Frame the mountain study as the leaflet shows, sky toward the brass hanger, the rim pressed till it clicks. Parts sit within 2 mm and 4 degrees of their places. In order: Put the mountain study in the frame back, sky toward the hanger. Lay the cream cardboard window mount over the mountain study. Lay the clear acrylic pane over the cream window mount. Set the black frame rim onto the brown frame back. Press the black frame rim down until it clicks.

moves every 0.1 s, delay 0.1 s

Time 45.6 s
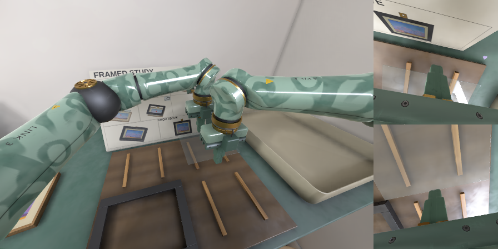C536 R525582310500600498597500526000e586519272 L516580346500600502596500527000e452532311

R496498493 L499499483
R494498483 L497499473
R492498474 L495499465
R490498470 L494499460
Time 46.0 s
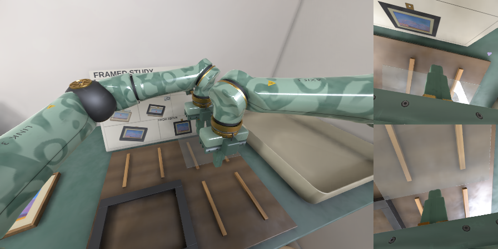C536 R523582304501600498597500526000e587519271 L514581340500600502596500527000e446532312

R490498471 L493499461
R492498478 L495499468
R495498487 L497499477
R498498496 L499500485
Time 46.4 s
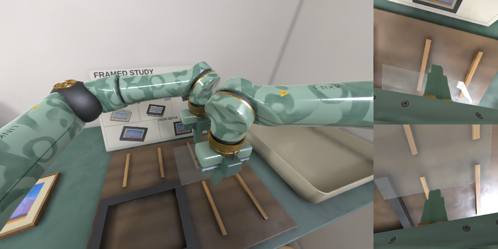C536 R520582292501600498597500526000e589518270 L511580328500600503596500527000e440532312

hold
hold
L502499494
hold
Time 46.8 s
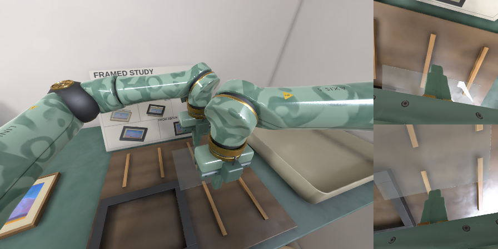C536 R520582291501600498597500526000e589518270 L511581327499600502596500527000e440533312

B499502506
B496505517
R497498504 B494508530
R497498504503500500500 B491511542
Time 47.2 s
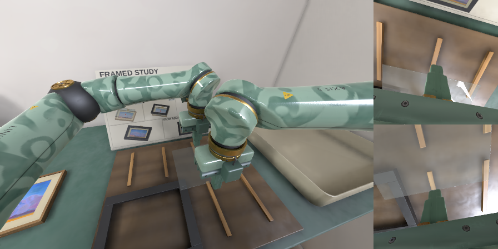C536 R519582291500600498597500526000e589518270 L511580327499600502596500527000e440532312

B489514553
R498498504 B486516562
B484518570
B483520576
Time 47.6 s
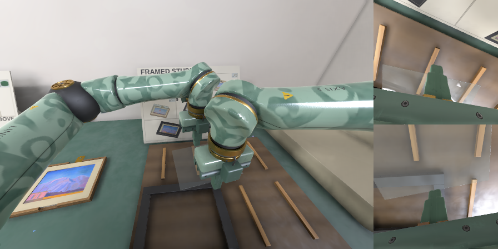C536 R519582291501600498597500526000e588518270 L511581327499600502596500527000e440532312

B483521579
B482521580
B482521579
B483520576
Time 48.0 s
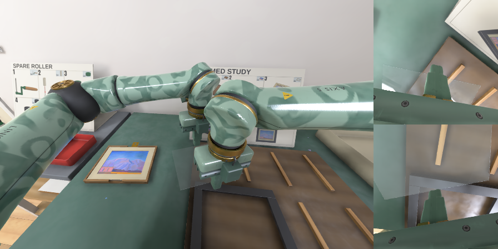C536 R519582291501600498597500526000e589518270 L511580327499600502596500527000e440533312

B485519571
B486517563
B488515554
B490512543
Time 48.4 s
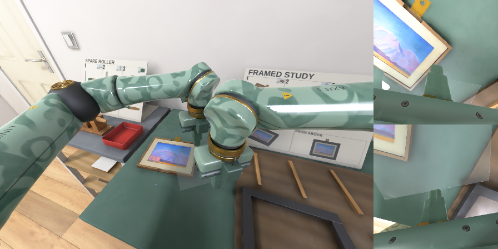C536 R520582291501600498597500526000e589518270 L511580327500600502596500527000e440533312

B493508531
B496505519
hold
hold
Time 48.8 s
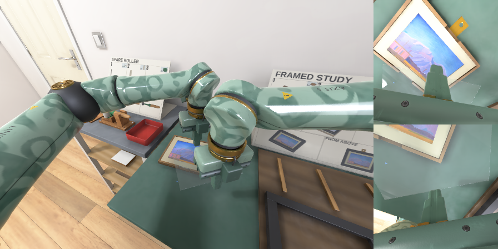C536 R520582291501600498597500526000e589518270 L511580327500600502596500527000e440533312

hold
hold
hold
R496498507502503501500 L502500497498503500500
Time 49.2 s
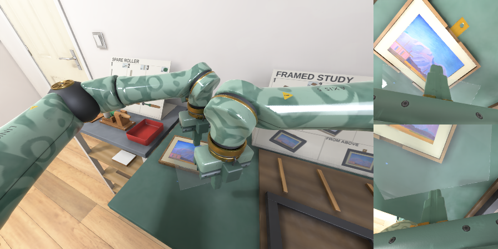C536 R520582291501600498597500526000e589518270 L511580327499600502596500527000e440532312

R492498510502506501500 L502500502498507500500
R486498516503512500500 L503500508498513500500
R481497521503517500500 L504500513498517500500
R478497526503519501500 L505500516498520500500
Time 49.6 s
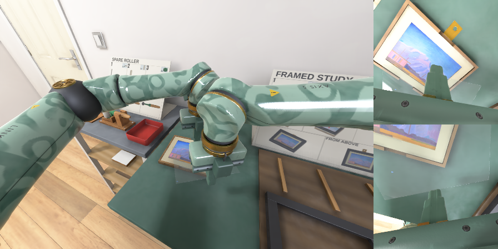C536 R515581295501600498599499511000e583519273 L512581332499600502599500511000e442532312

R478498528502520501500 L505501516498521500500
R479501527503519501500 L504503514498519500500
R481505526503518500500 L503506510498518500500
R484510524503516500500 L503510508498516500500
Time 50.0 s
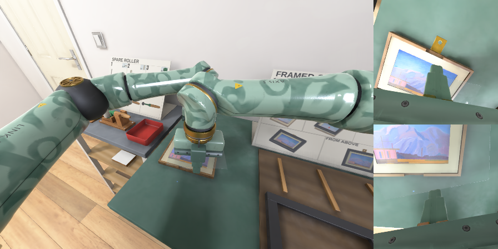C536 R506582304500600497599499484000e572521276 L513582341500600502599500484000e446531312

R487512523503514500500 L503512505497513501500
R492511519504510500500 L502510502498510501500
R496506515504507500500 L501505499498507500500
R499502510 L500502495
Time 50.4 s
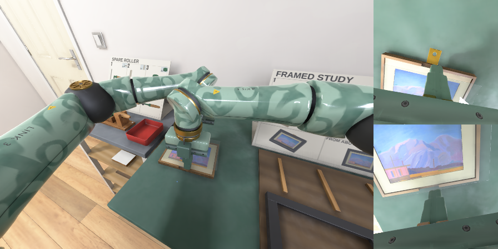C536 R501587309500600497595499470000e566524278 L514586345500600503595500470000e448533312

hold
R503499507
hold
R503499507 L499501493
R501503506 L498505494
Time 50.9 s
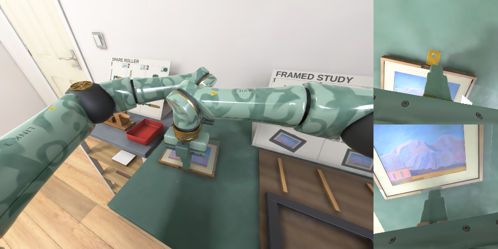C536 R501587309500600498595500469000e566525278 L514586345501600503595500469000e448533312

R499507505 L496510495497500501500
R498509504 L496511495
R499508503 L497510496
R500505503 L498506496
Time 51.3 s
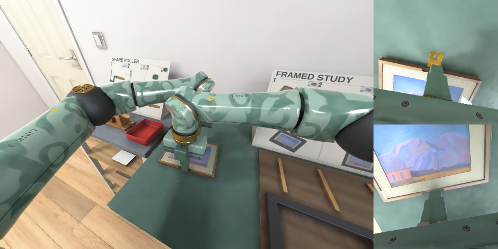C536 R499591309500600499595500469000e565527279 L513590345501600502595500469000e447535312

R501502504 L498503496
R500501504 L498502496
R500501504 L497502496
R500500504
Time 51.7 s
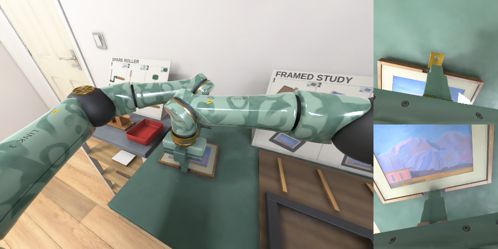C536 R499592310500600499595500469000e565527279 L513591345501600502595500469000e447536312

R500500504 L497502497
hold
R501500504
hold
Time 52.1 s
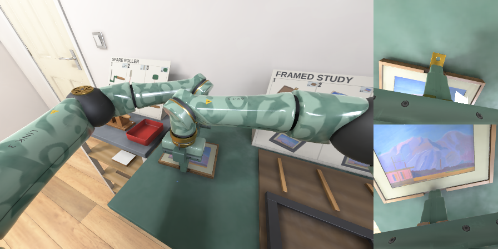C536 R499592310500600499595500469000e564527279 L512591345501600502595500469000e446536312

hold
L500501496
R502500503
R503500502 L501502496
L502502496
L501502496
L499501497
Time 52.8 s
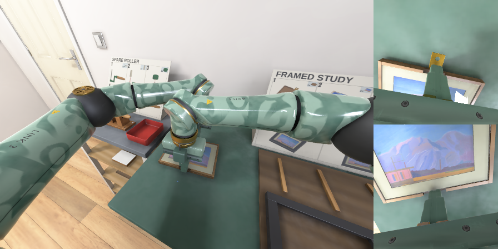C536 R499592310500600499595500469000e565527279 L513591345500600501595500469000e447536312

R500500503
R499500503 L497501498
hold
L498501498
R500500502
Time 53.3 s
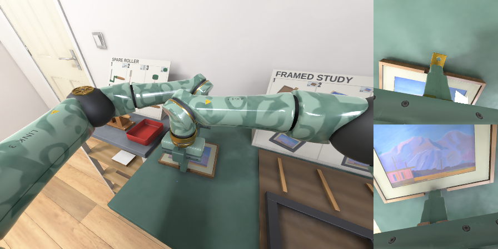C536 R498592310500600499595500469000e564527279 L512591345500600501595500469000e446536312

R500500501 L500501499
R500500499 L500501500
R500500498 L501500501
R499496497 L501495502
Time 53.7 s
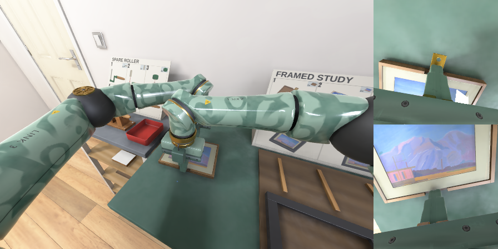C536 R498592310500600500595500469000e564527279 L512591346500600500595500469000e447536312

R499490496 L501489502
R499480497 L500480501
R500473499 L500473500
R500474499 L500474499
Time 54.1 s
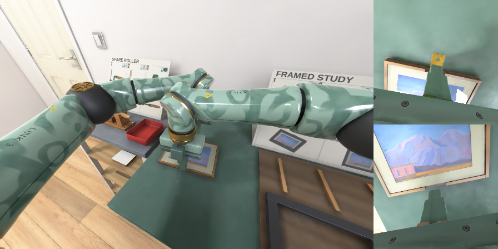C536 R498585309500600500595500469000e564523278 L513584346500600500595500469000e448532311

R500481499 L500480499
R500490499 L500490500
hold
hold
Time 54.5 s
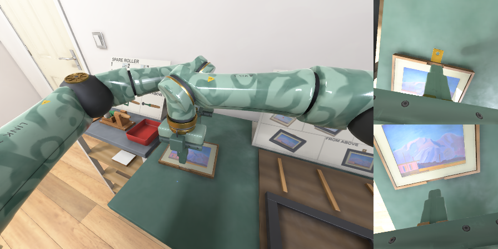C536 R498580309500600500595500469000e564520277 L513579346500600500595500469000e449529311

L500499499
hold
hold
R499500500
L499500500
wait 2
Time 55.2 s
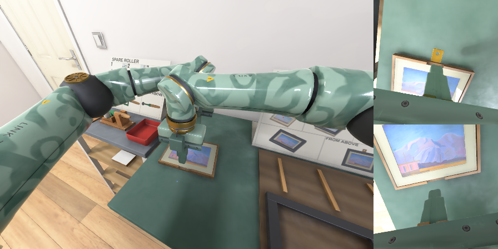C536 R498580309500600500595500469000e564520277 L512579346500600500595500469000e449529311

L500499499
hold
R500502499 L500502499
R500508498 L500507499
R501514498 L501513498
R502519498500501500500 L501518498
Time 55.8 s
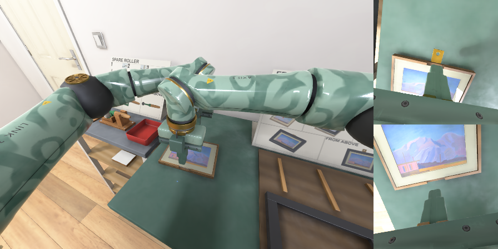C536 R498582309500600500595500469000e564522278 L512581346500600500595500469000e448530311

R502520498 L501518498
R500517499 L501516498500501500500
R500511499 L500511499
R500507499 L500508499
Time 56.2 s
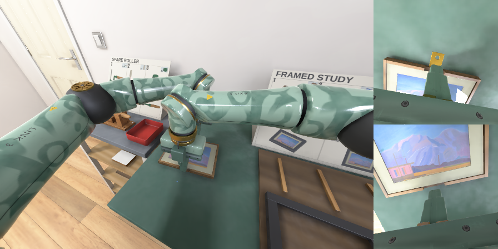C536 R498590308500600500595500468000e565526279 L513589346500600500595500468000e448534312

R501504501 L499504498
R501502503 L499501496
R501500504 L498499495
R501500503 L499499495
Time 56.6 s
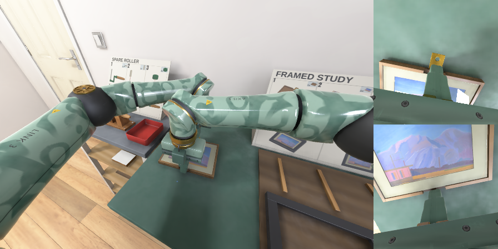C536 R499592309500600500595500468000e565527279 L513590345500600500595500468000e447535312

R502499502 L500499496
hold
R502500502 L501500496
R502500501 L501500497
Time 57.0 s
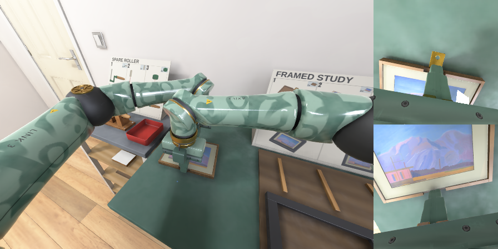C536 R499592309500600499595500468000e565527279 L513590345500600501595500468000e447535312

R501498500 L501498499
R500496498 L501496501
R499488496 L501488502
R499478496 L501478501
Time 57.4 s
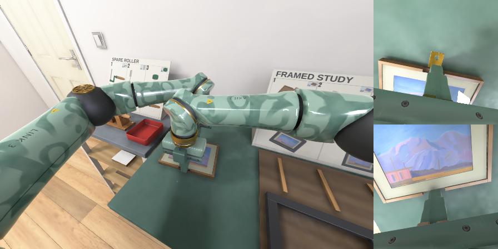C536 R499591309500600500595500468000e565525279 L513589345500600500595500468000e448534312

R500473498 L500473500
R500476499 L500476500
R500485500 L500485500
R500493500 L500493499
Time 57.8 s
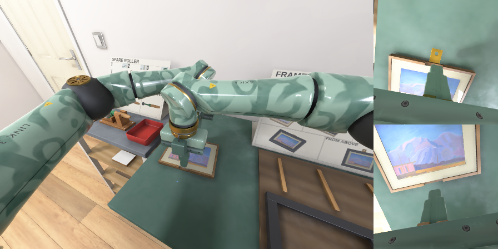C536 R499581308500600500595500468000e565520277 L513580346500600500595500468000e449529311

hold
hold
hold
B497498496
B487493484
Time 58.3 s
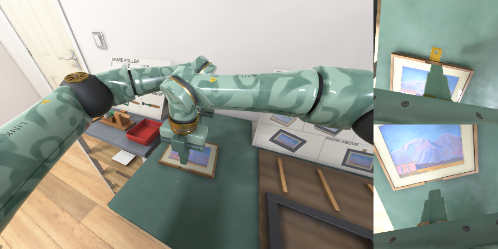C536 R499580308500600500595500468000e566520276 L513579345500600500595500468000e449528310

B474486468
B462480453
B453474444
B448471437
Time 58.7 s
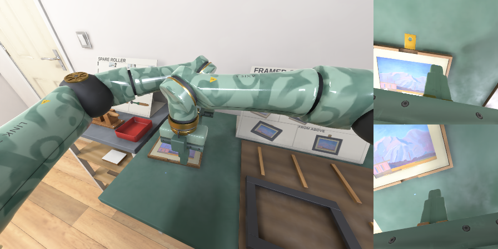C536 R499580308500600500595500468000e568520272 L513579345500600500595500468000e453528308

B447473433
B451476437
B459480448
B470486462
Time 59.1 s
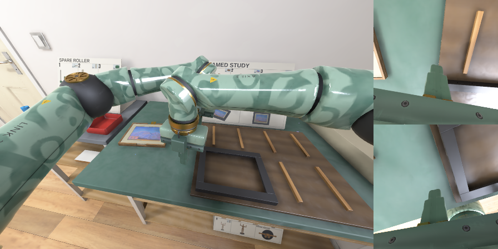C535 R499580308500600500595500468000e567520275 L513579345500600500595500468000e451528310

B484493480
hold
hold
hold
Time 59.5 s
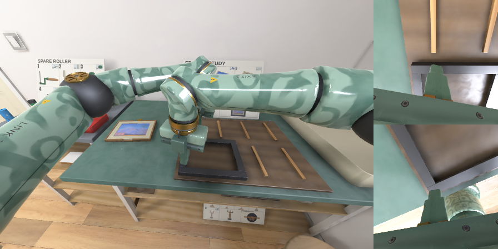C536 R499580308500600500595500468000e565520277 L513579345500600500595500468000e449528311

hold
hold
hold
hold
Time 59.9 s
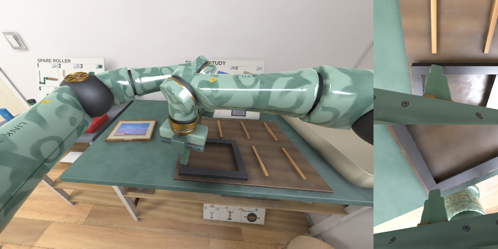C536 R499580308500600500595500468000e565520277 L513579345500600500595500468000e449528311

hold
R507499496500498500500 L504499500500498500500
R515499492500495500500 L510499500500495500500
R528498487500491500500 L518498501500491500500
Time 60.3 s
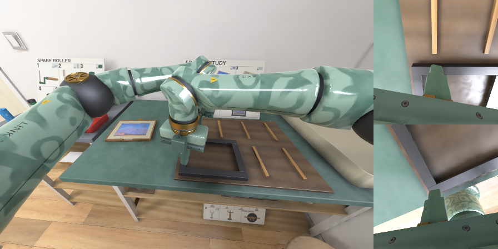C536 R501580307500600500595500470000e569519276 L514579346500600500595500470000e451528310

R537497484500488500500 L523497501500488500500
R538498484500488500500 L523498501500488500500
R533499486500490500500 L519499501501490500500
R522499490500493499500 L512499501501493500500
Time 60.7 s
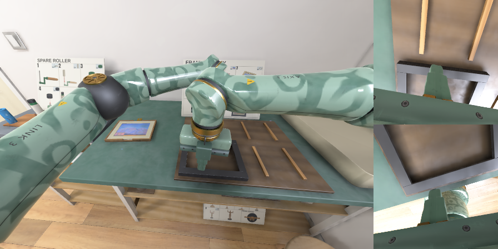C536 R515580302499600501599501485000e583518272 L523579346500600500599500485000e462529308

R514499494500495499500 L506499500500496500500
R506499497 L503499499500498500500
hold
hold
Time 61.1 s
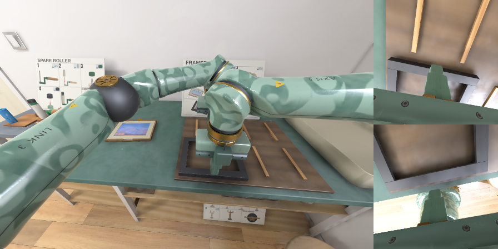C536 R520579300500600501600500491000e587517270 L526579346500600500600500491000e465529308

hold
R500505498 L500504499
R501512497499501500500 L500510498500501499500
R501517497 L501515498
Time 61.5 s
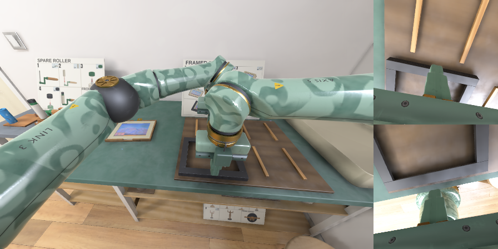C536 R520582299500600500600500491000e587519271 L526581346500600500600500490000e464530308

R500519498 L501517498
R500517498 L501516498
R500512499 L500512498
R500506502 L499506497
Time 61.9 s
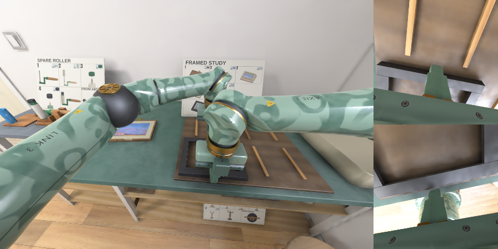C536 R520589299500600500600500490000e587522272 L526587346500600500600500490000e463534309

R500502504 L499501495
R501500505 L499499494
R501498504 L499498495
R500491504 L500491495500501500500
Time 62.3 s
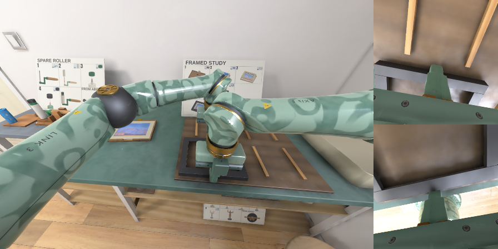C536 R521590300500600499600500490000e587523272 L526588345500600501600500490000e461534309

R500483504 L501484495
R500480503 L501481494
R500482503 L500483494
R501488504 L500489495
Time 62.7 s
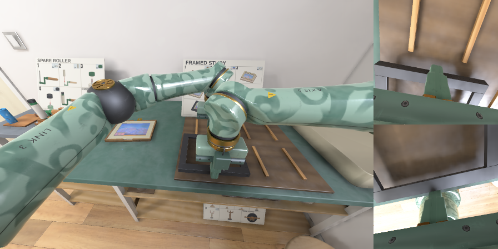C536 R520583300500600498600500490000e587519271 L526581344501600502599500490000e461530309

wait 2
R500498503
hold
B501502501
B503505503
